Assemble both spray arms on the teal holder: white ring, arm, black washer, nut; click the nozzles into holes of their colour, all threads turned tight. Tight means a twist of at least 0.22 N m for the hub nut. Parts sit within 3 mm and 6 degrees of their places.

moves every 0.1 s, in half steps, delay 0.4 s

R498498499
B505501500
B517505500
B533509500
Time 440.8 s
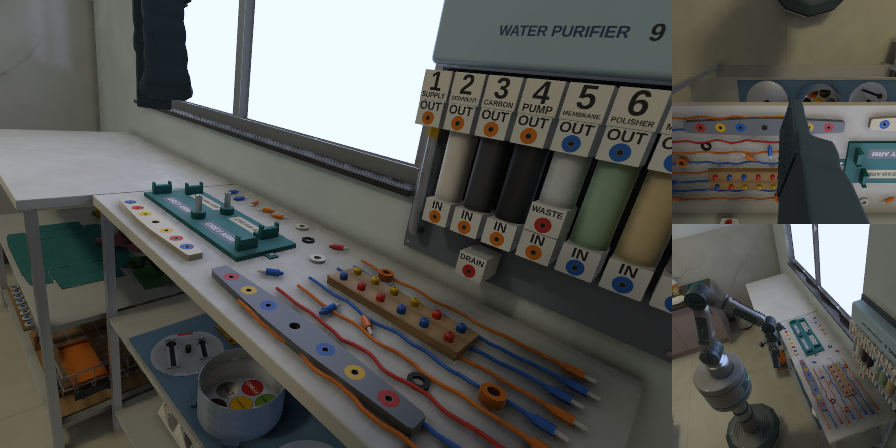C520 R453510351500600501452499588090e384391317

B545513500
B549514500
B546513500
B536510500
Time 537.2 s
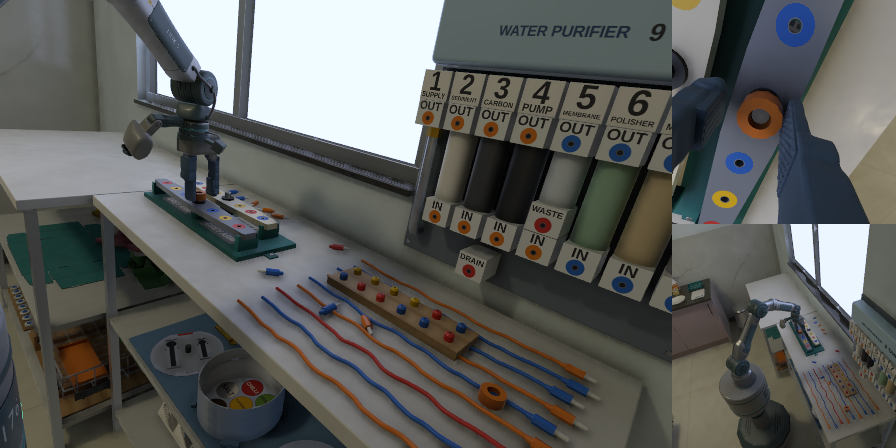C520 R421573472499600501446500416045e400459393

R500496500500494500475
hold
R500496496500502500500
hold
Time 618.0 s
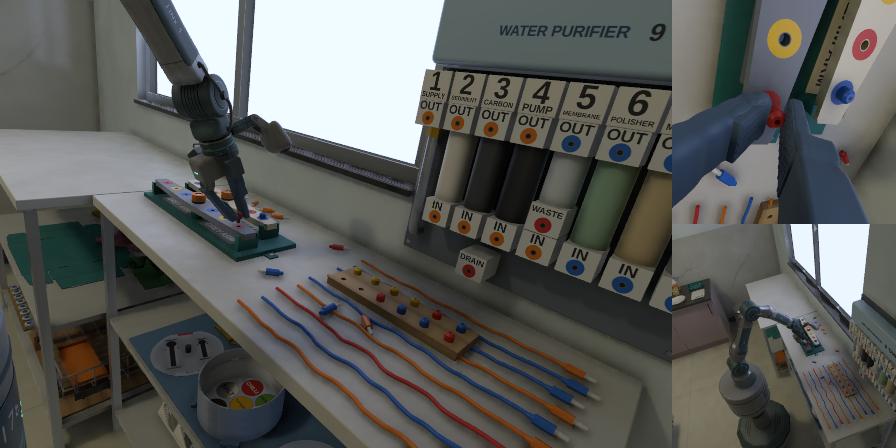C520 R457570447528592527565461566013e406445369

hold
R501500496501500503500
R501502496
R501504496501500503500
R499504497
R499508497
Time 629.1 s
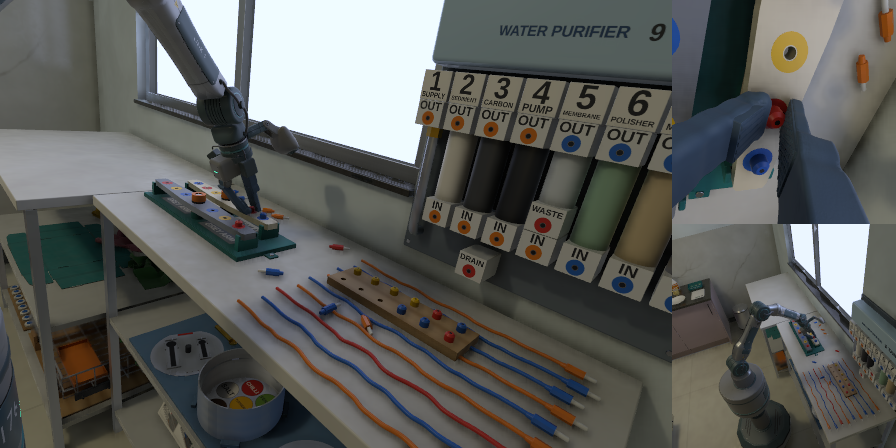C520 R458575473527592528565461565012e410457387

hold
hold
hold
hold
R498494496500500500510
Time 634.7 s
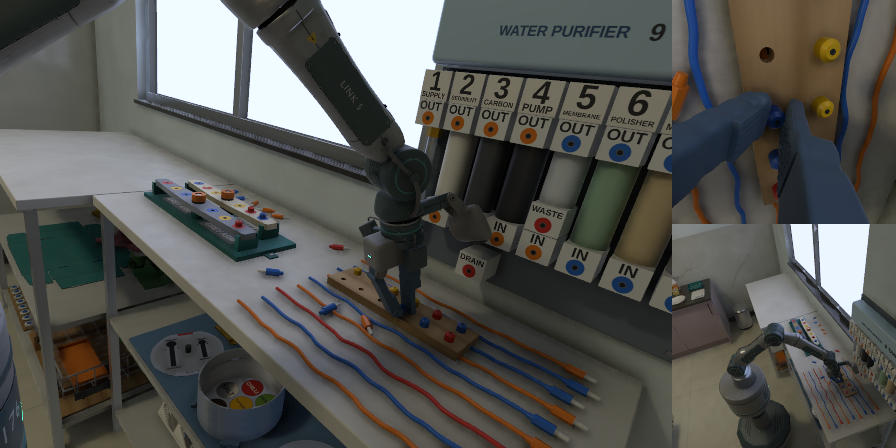C520 R542584395527595513586470541013e453466355

R393464573501490498500
R387472577501490498500
R387480577501490498500
R388486577501488498500
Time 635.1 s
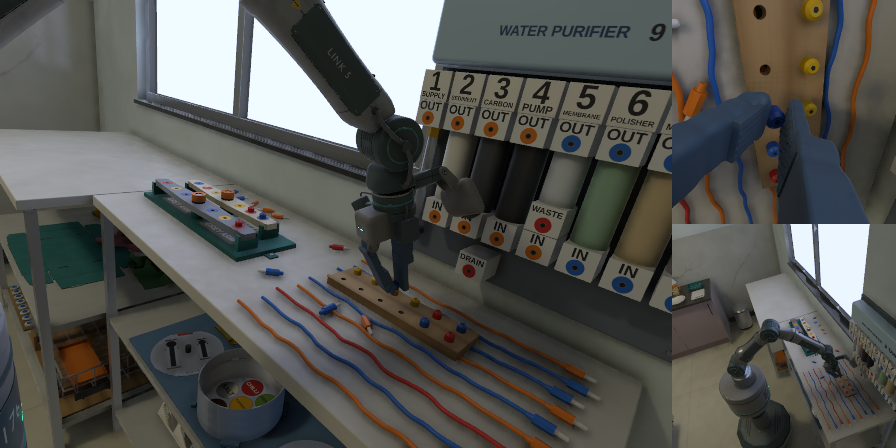C520 R535573399527595514586470542012e446459356

R386488577503486499500
R385490577503486499500
R387492578503486499500
R386494578503488499500
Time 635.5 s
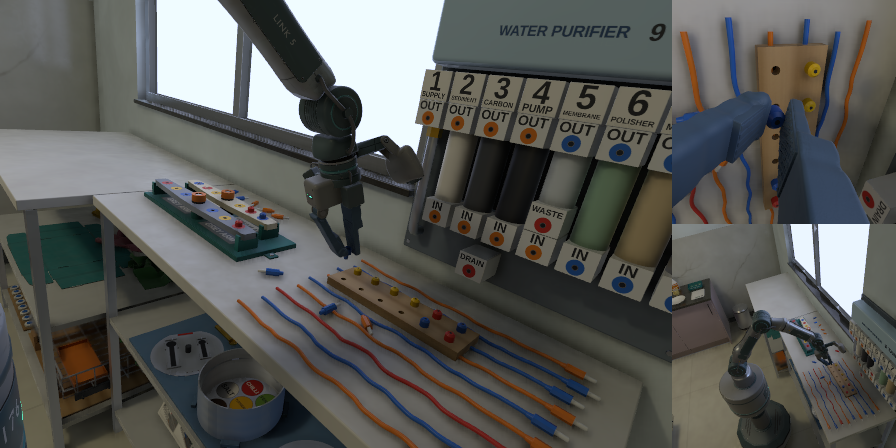C520 R513567414528595516582468547012e431451360

R386496577503488499500
R386498577504486497500
R386500576503486499500
R387502577503488499500
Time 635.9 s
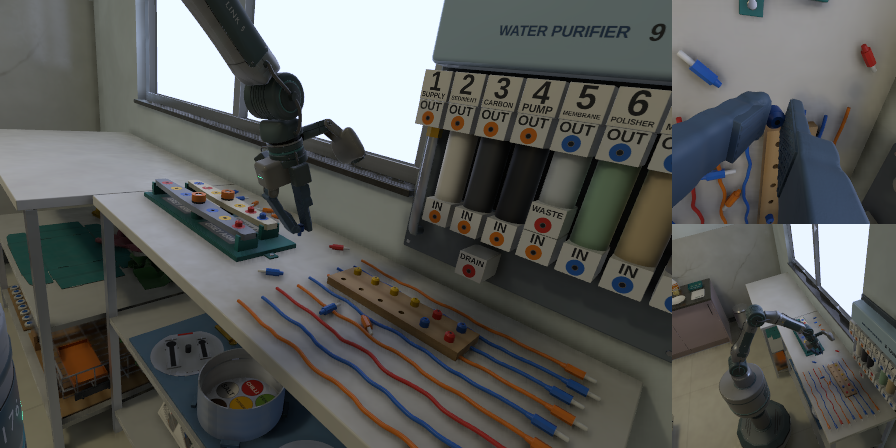C520 R486566433529594520575465556012e416446365

R387506576503490499500
R388510575503490499500
R402514564503492499500
R424518549
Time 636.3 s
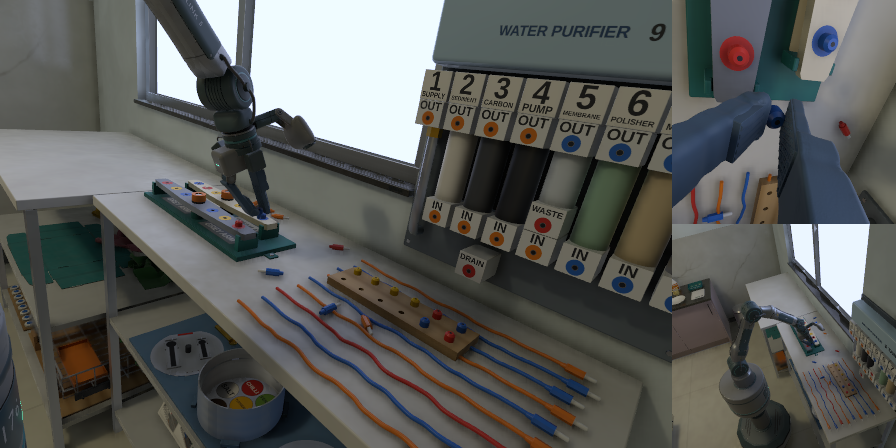C520 R462566449529593524570463562012e406445371

R454516530502498501500
R481506511
hold
hold
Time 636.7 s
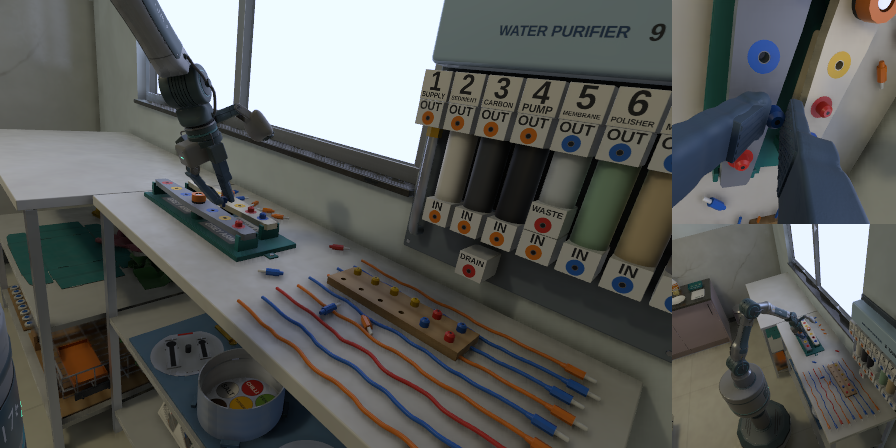C520 R443568462529592526566462565012e400447377

hold
R501500496500498500500
R502502494501498503500
R502502494
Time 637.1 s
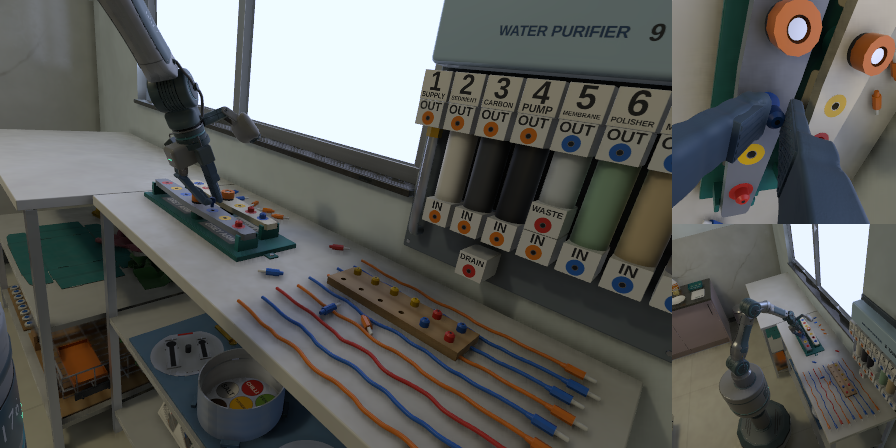C520 R437570466528592527565461565012e398449380

R502502497
R499508497
R498514499
R498518499
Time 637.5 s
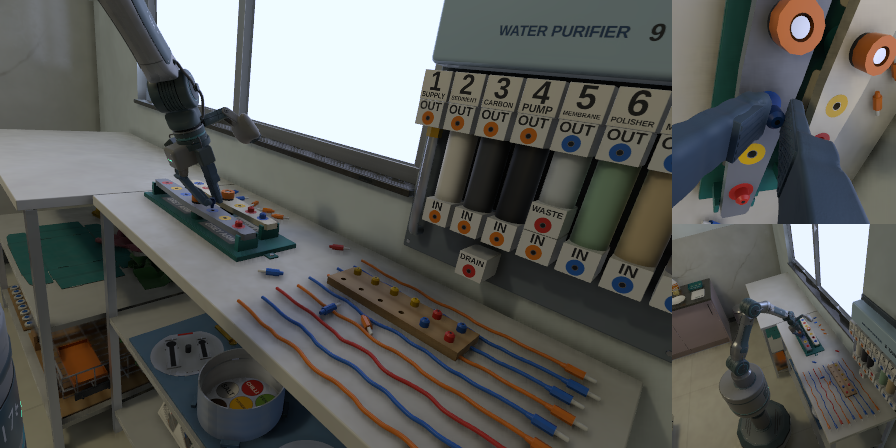C520 R437571466527593527565462566012e399449380

R498522496
R498526496
R498532496
R498528496
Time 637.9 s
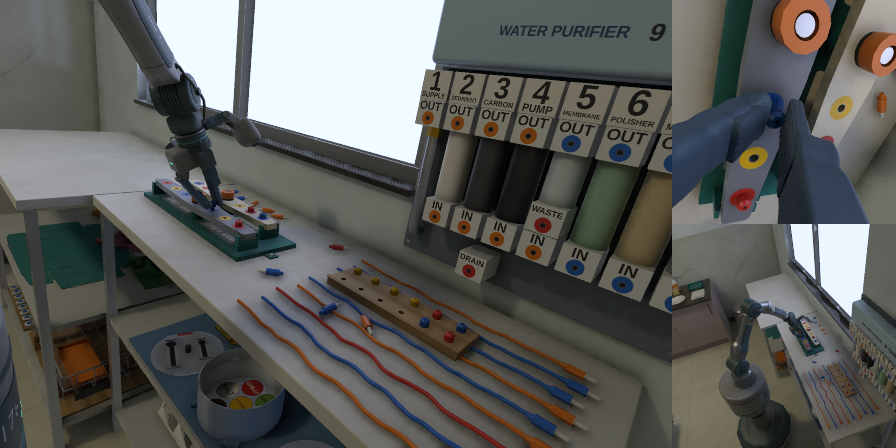C520 R437573466527593527565462566012e399450381

R498522496
R498510496
R499496497
R498494496
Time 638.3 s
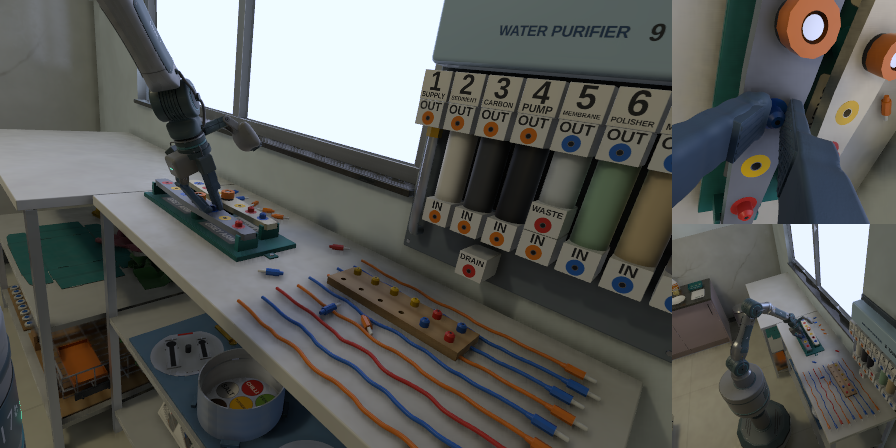C520 R437575466527592527565462566012e400450383

hold
R498494496
hold
R498494496500500500510
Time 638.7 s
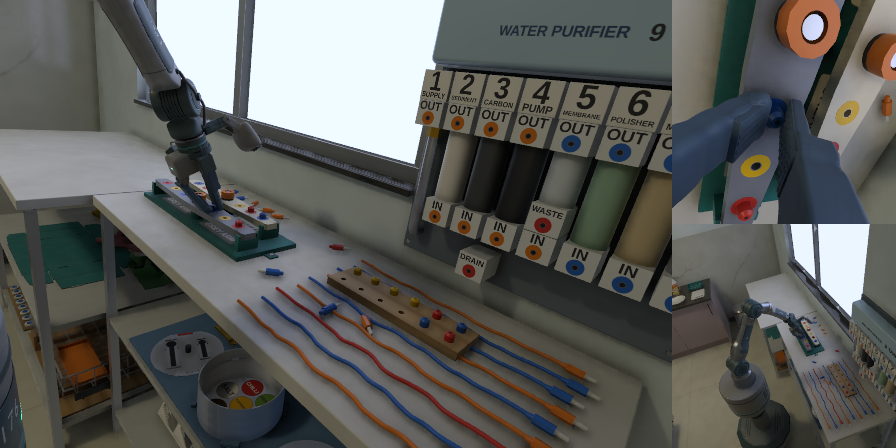C520 R437575466526593527565462566012e400450382

R498494496500500500506
hold
hold
R499496497
R499484497
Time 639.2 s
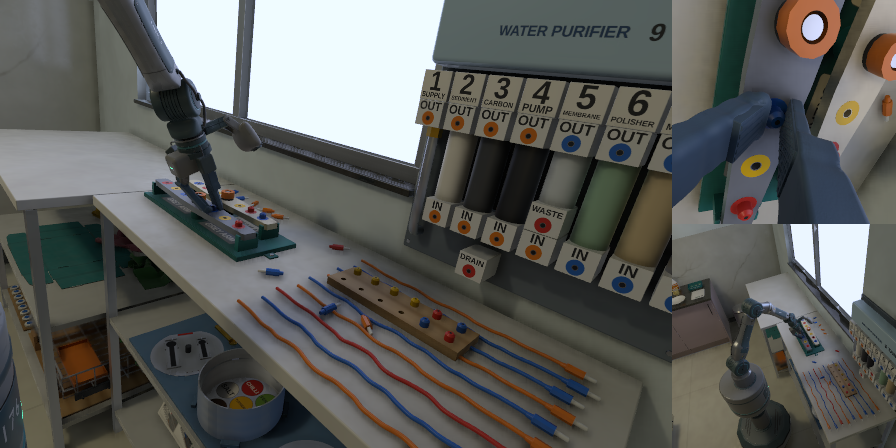C520 R437575466526593527565462566012e400450382

R503468495
R525458485500504500500
R551458472500510500508
R585468456499518502500
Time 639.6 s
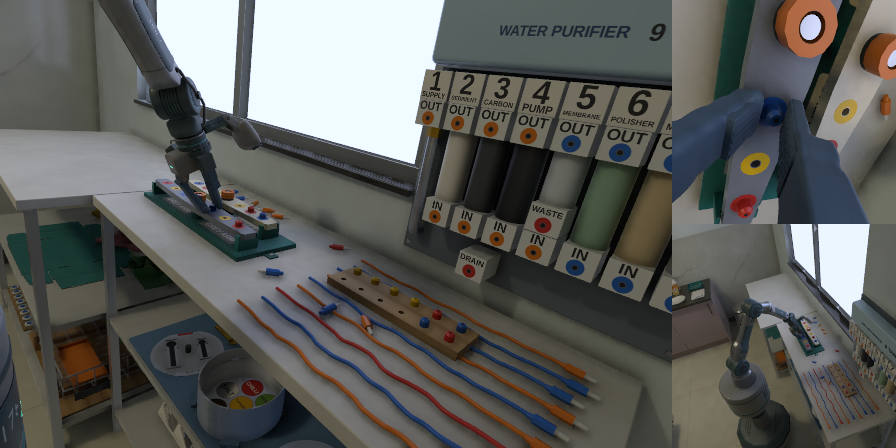C520 R437574466526593527565462566018e400450382

R607478445499524502500
R618488438498530503500
R620494437499534502500
R620498437497536501500
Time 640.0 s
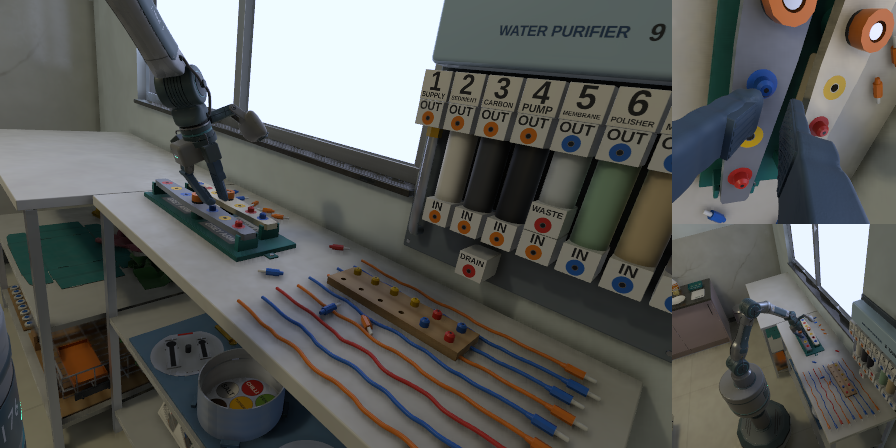C520 R444567462527593525568463563020e402447376

R620502438497538501500
R620506436497538503500
R620510436497538503500
R618512437498536502500
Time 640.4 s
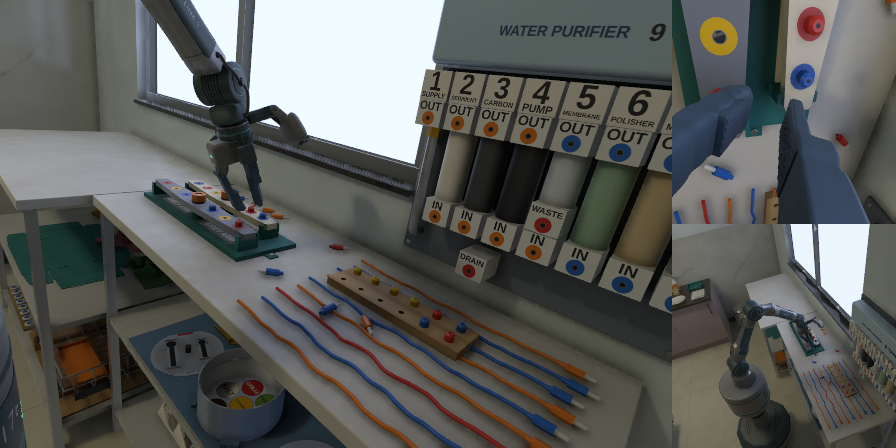C520 R466565452529594519580465549027e409447373

R617516439500534502500
R614522440500530502500
R609530441500526500500
R584534455498520500500
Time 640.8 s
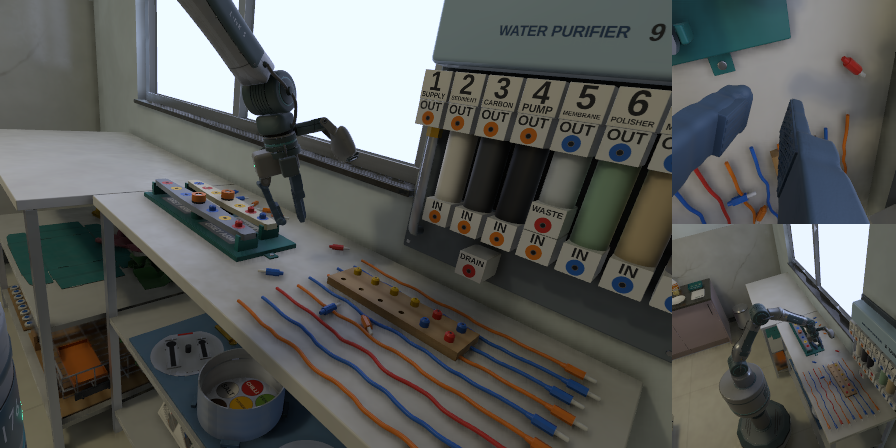C520 R494567438530595509592469524027e425453372

R554534470498512498500
R525522487500506498500
hold
hold
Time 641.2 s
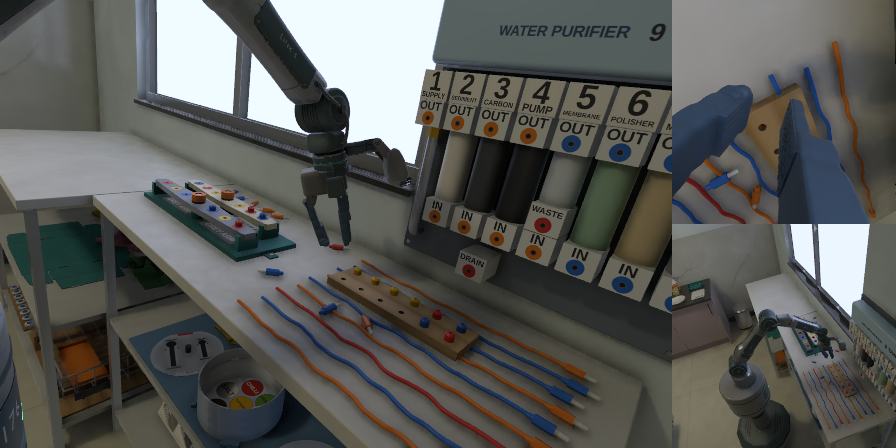C520 R515571428529596503596471506027e435460372

hold
hold
R500498498
R504500499500500500492
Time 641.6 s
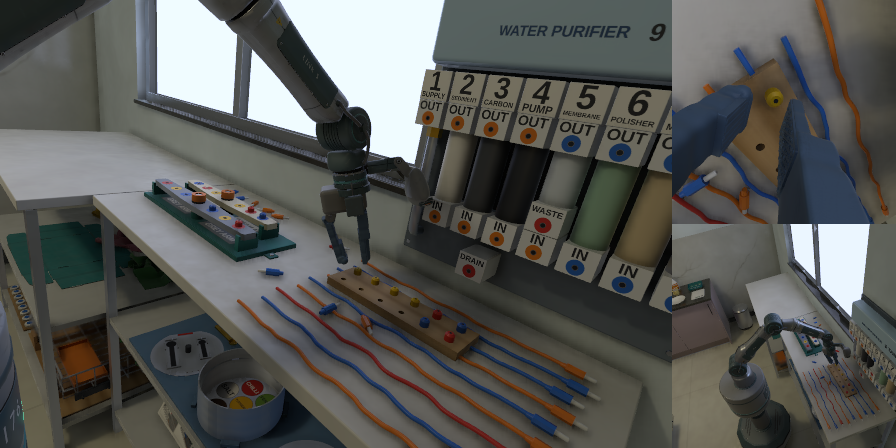C520 R523577424529596501596471501027e441464372

R508502503
R511506505
R505510503
R500512500
R498512498
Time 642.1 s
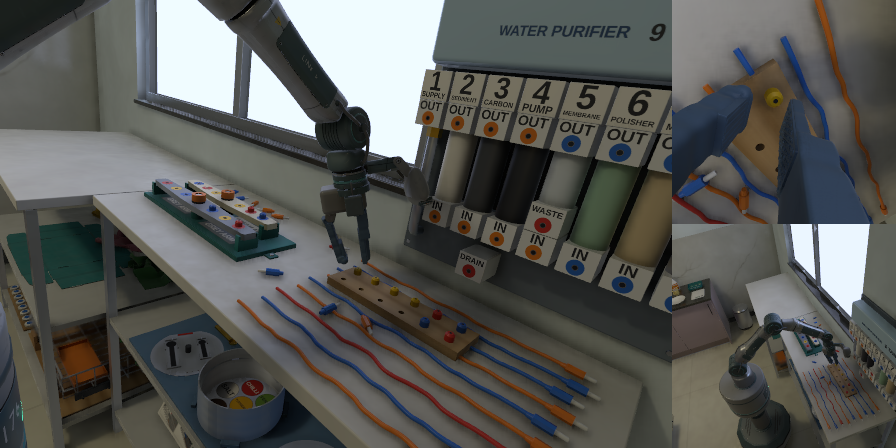C520 R523577424529596501596471501026e441465373

R500516498
R500524498
R498522498
R498510498
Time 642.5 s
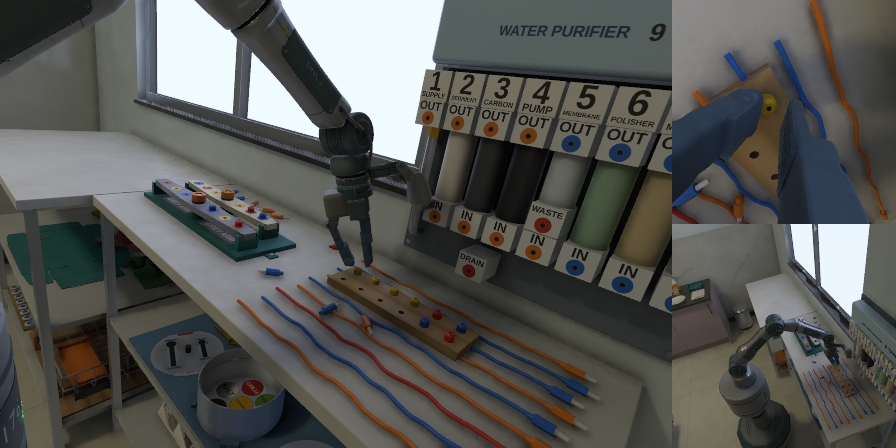C520 R524579425529596501596471501019e442467374

R498498498500500500489
hold
hold
hold
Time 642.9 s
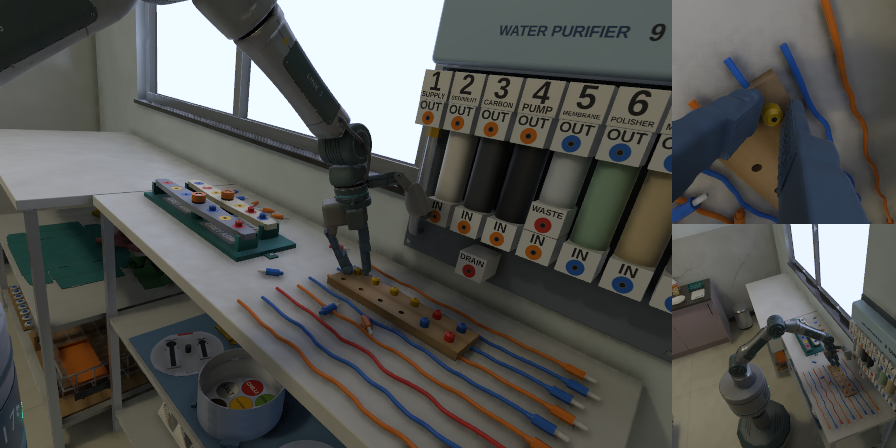C520 R524584425529596501596471501018e444469375

hold
hold
R500488498
R500470498
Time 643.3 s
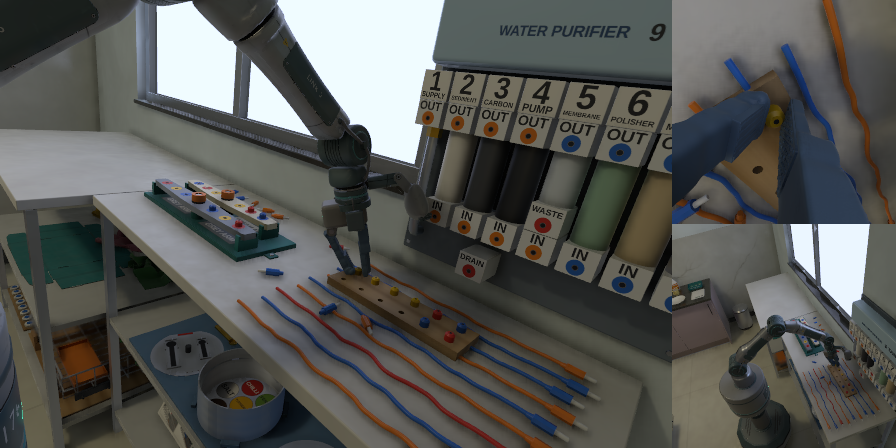C520 R524584425529596501596471501013e444469375

R488450502502496498500
R467436511502490498500
R435436525500482498500
R404446539498474498500
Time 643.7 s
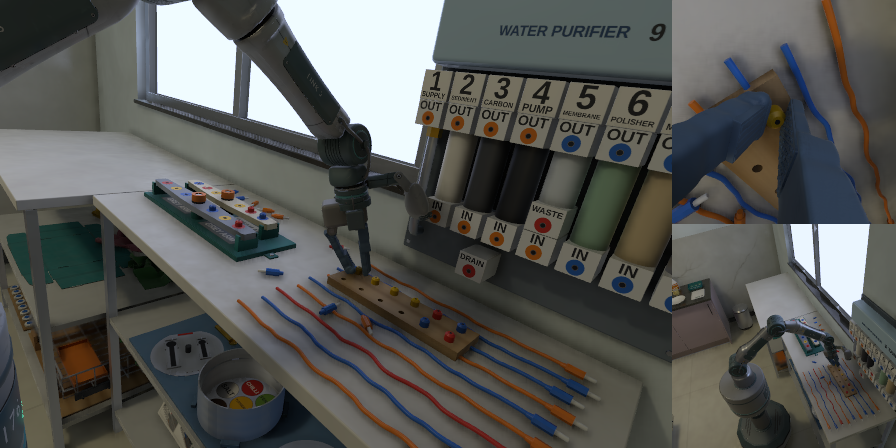C520 R524583425529596500596471501012e444469375

R381460549500468496500
R373472551500462496500
R372480550500458496500
R373488550502456496500
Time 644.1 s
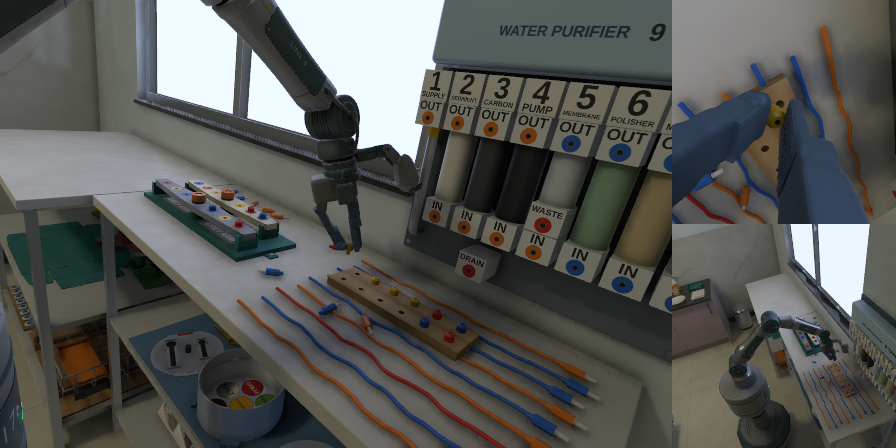C520 R512570430531595504594469512012e433458372

R372494551503458496500
R372498551502460499500
R372504552503462499500
R372508551503464499500
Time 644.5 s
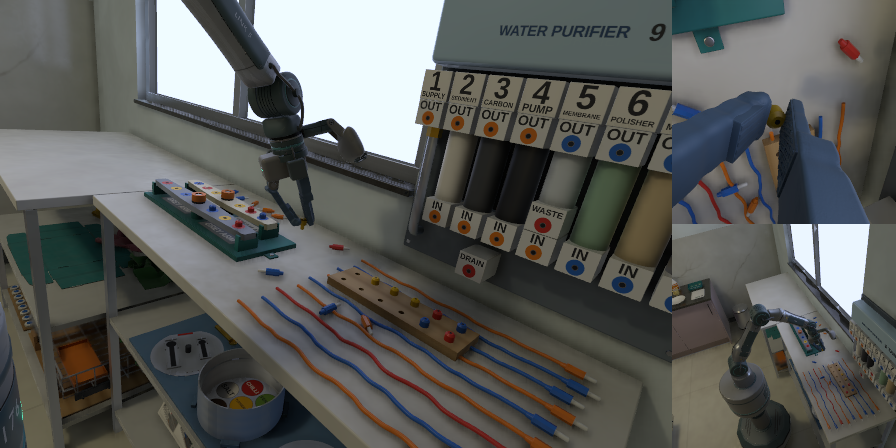C520 R489566439532594512587466535012e421451371

R387516544503472499500
R414522533503480499500
R449520518502488501500
R478510508
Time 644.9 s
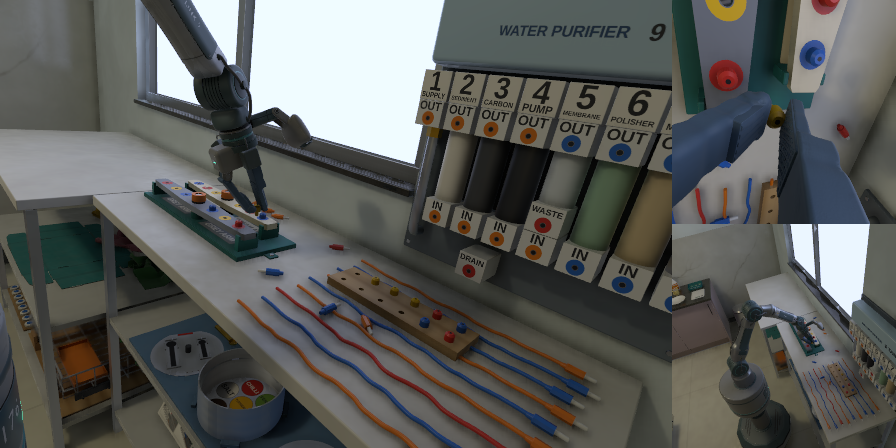C520 R463566450530593522573462557012e409446371

hold
R499498497
hold
hold
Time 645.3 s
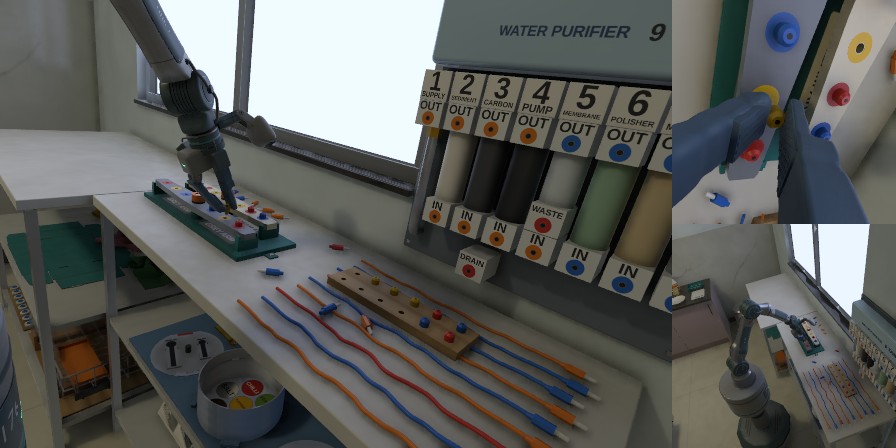C520 R448570456528592527564461566012e403446374

R499502497499500504500
R501504496
R501504496
R498506496
R497512498
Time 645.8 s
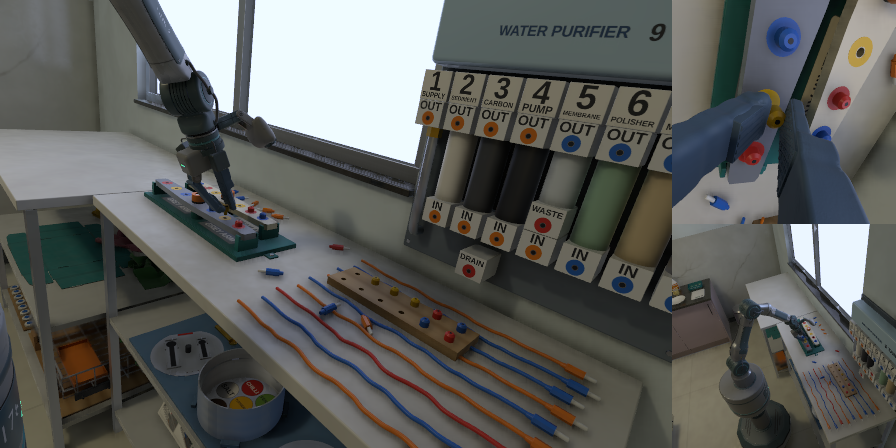C520 R447570456528592527565461566012e403446374

R498516499
R499520497499500502500
R499526497
R499530497
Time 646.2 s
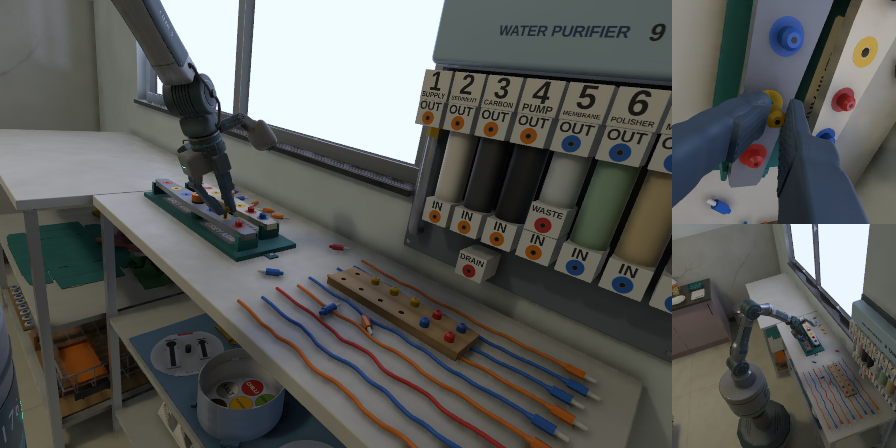C520 R447572456526593526565463566012e404447376

R499534497
hold
R498518496
R498504496
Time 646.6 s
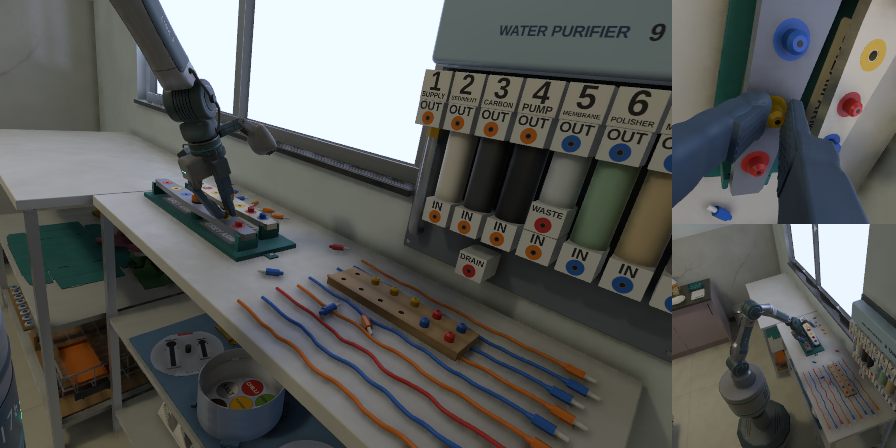C520 R447574456525593526565463566012e404448377

R498496496
R498494496
hold
hold
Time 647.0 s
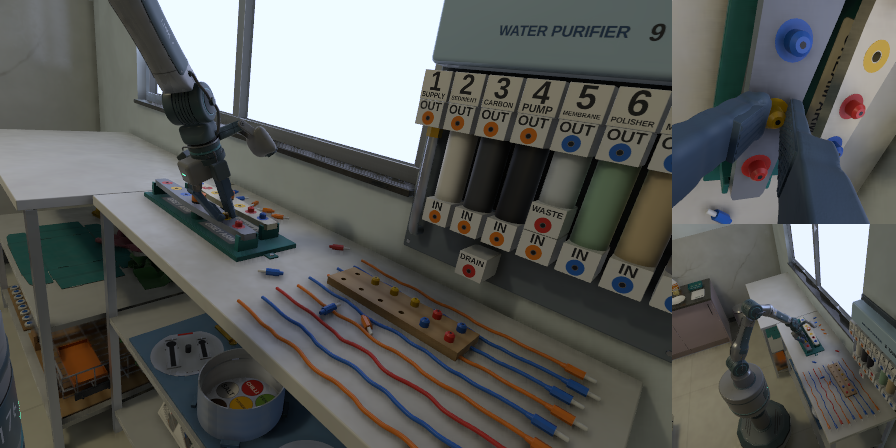C520 R447575456526593527565463566013e404448377

R500494497500500500510
R500494497500500500506
hold
hold
R498492496
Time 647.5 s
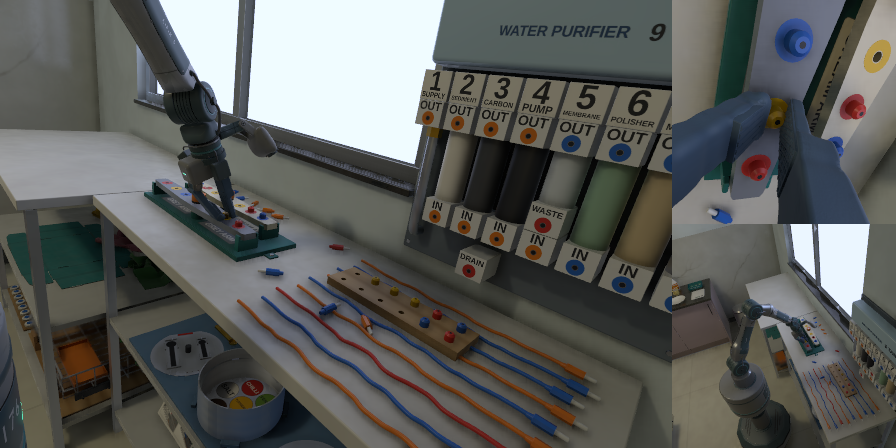C520 R447575456525593526566464566013e404448377

R498476496
R511462488
R536458474500502500500
R565466453500506500508
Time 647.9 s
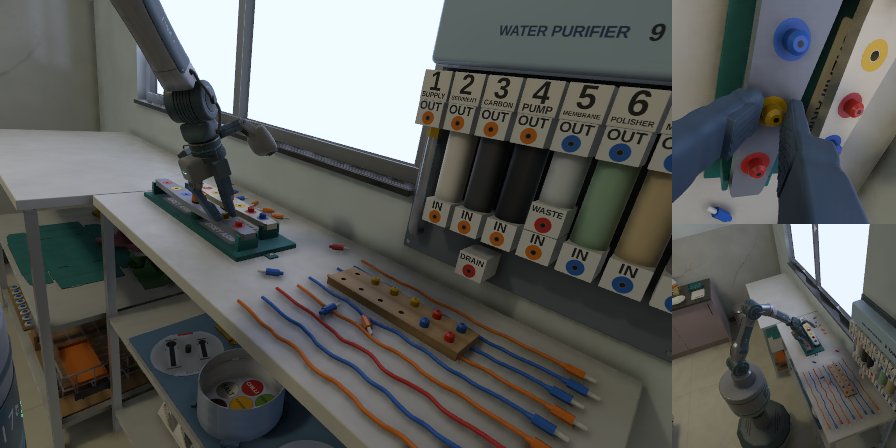C520 R448574456525593526566464566019e404448377

R590474436500508500500
R603482425499510502500
R609488421499510502500
R610492420497512501500
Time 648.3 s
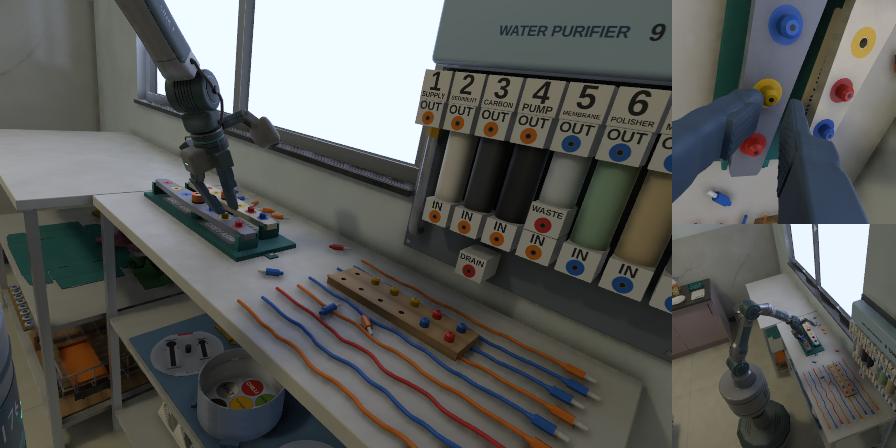C520 R450569454525593526566464566019e404445373

R609496421497512501500
R608500422497512501500
R611502420497512501500
R609504420497514501500
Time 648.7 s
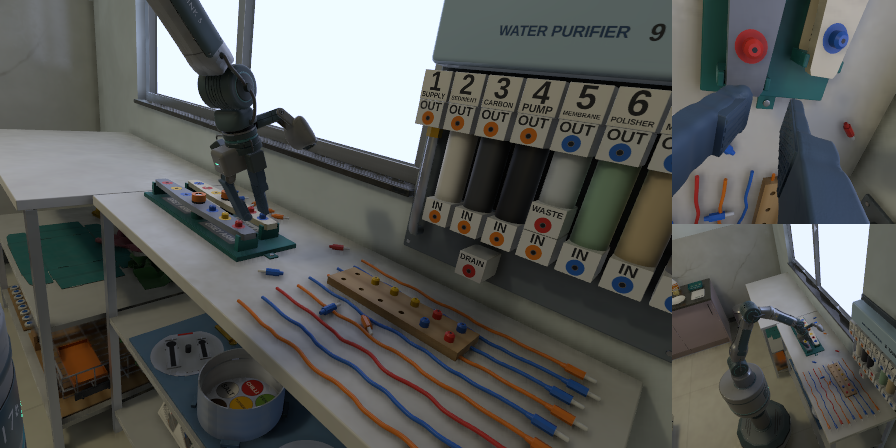C520 R474565438526594524571465561027e413444364

R608504421498514499500
R608508421498514499500
R609510420497514501500
R608512422497512501500
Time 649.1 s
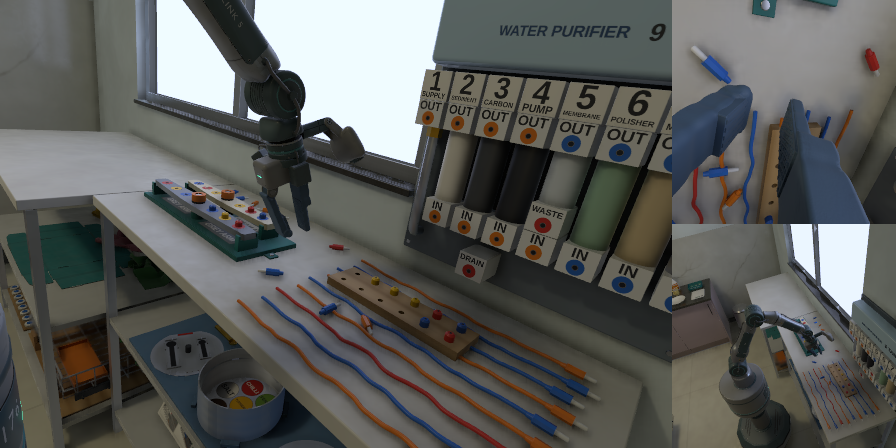C520 R494565424526594521576467556027e421446361

R607514423497512501500
R605518423498510499500
R605524424500510500500
R590528436500508500500
